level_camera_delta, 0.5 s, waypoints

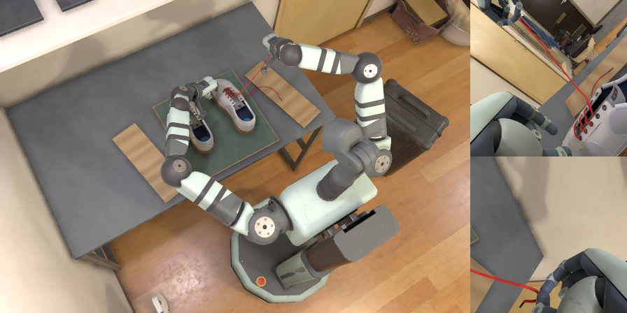R 207 1198 835, 26 95 16, -48 -1 88, 0, tips 15 34 92, 16 43 92, 6 37 56, -8 35 49. L 4 1333 744, 22 95 20, -64 30 -71, 9, tips 13 -24 104, 13 -55 105, 5 -37 63, -8 -34 56. Base. Camera 2260, 6 94 35, 100 -6 0

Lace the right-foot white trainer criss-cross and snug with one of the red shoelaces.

R529554478494535524500t501505497i501496498m500500500r500500499 L500500500500500500501t500500500i500499500m500499500r500500500 B500500500
